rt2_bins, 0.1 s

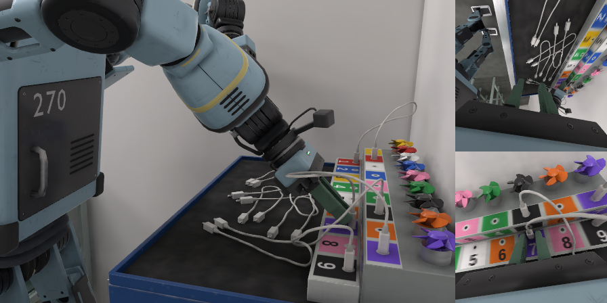R 604 -70 56, 71 -4 -71, -6 -100 0, 19. L 362 208 206, 18 -48 -86, 94 -17 29, 30. Base. Camera 575 -730 310, -22 94 -24, 97 23 0

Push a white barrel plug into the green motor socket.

0 122 129 135 128 128 128 195 128 128 128 128 128 128 185 128 128 128
